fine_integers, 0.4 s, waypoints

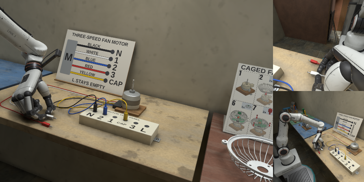R 444 -158 2, 9 -53 -84, -99 -10 -4, 0, tips 24 52 154, 26 80 157, 9 62 98, -14 58 88, -30 57 79. Base. Camera -211 -757 444, 88 35 -33, 40 -91 13
44371,-15787,212,20094,-18351,6302,0,2435,5213,15414,2585,7976,15658,931,6195,9847,-1386,5755,8829,-2982,5688,7927,0,0,0

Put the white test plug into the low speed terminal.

44864,-16501,5700,19250,-22037,6125,15,2535,6216,14966,2784,6928,15111,940,6190,9056,-1471,5920,8075,-3036,5889,7346,2,-2,0
